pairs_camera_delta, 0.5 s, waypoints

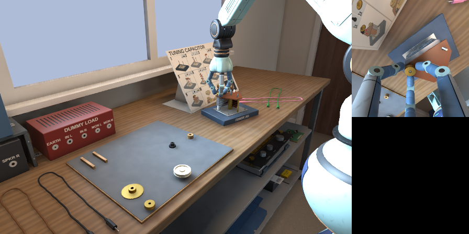R 185 -105 1027, 3 91 40, 83 20 -52, 28, tips 0 -23 146, 19 10 146, -19 11 146. Base. Camera 1234, -3 -91 -40

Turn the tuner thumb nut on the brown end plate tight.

position x=+0 y=-5 z=-2 rotation rx=-0.3 ry=-9.9 rz=-4.4 grip=+4 thumb thumb_x=+0 thumb_y=-1 thumb_z=+0 index index_x=+2 index_y=+1 index_z=+0 middle middle_x=-2 middle_y=+1 middle_z=+0 | base forward=+0 left=+0 turn_left=+0.0
